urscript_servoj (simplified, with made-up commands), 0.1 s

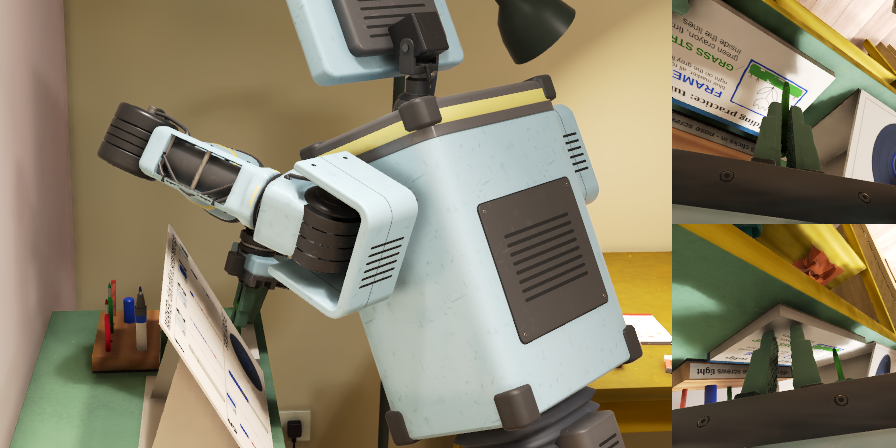R joints 89 28 -77 92 96 -61 -51, 478 7 27, -15 64 -76, -97 -24 -1, 13. L joints 133 16 -119 118 -90 77 -14, 396 100 70, 9 25 -96, -93 37 1, 7. Torso joints 405. Base. Camera -867 1301 762, 63 -72 -29, -75 -66 3
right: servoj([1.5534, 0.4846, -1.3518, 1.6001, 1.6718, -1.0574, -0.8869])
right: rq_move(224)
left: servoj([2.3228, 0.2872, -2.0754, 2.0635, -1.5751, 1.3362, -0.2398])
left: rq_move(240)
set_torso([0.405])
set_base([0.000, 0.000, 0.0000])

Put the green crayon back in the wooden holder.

right: servoj([1.5475, 0.4788, -1.3644, 1.5889, 1.6607, -1.0591, -0.8857])
left: servoj([2.3133, 0.2758, -2.0725, 2.0278, -1.5767, 1.3324, -0.2601])
left: rq_move(254)
